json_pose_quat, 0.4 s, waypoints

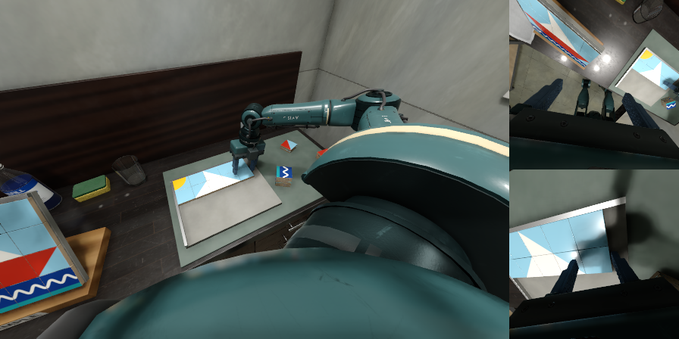R 428 -338 46, 7 18 -98, -28 -94 -19, 61. L 462 122 375, 0 0 -100, 1 -100 0, 110. Base. Head -45 46. Camera 87 -57 499, 49 -49 -72, -70 -71 0
{"right": {"position": [0.428, -0.338, 0.046], "rotation": [0.093, -0.985, 0.145, -0.020], "gripper": 0.061}, "left": {"position": [0.462, 0.122, 0.375], "rotation": [0.001, -1.000, -0.004, 0.002], "gripper": 0.110}, "base": [0.000, 0.000, 0.000], "head": [-0.779, 0.803]}

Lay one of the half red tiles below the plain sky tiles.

{"right": {"position": [0.426, -0.370, 0.061], "rotation": [0.068, -0.997, 0.035, -0.024], "gripper": 0.073}}
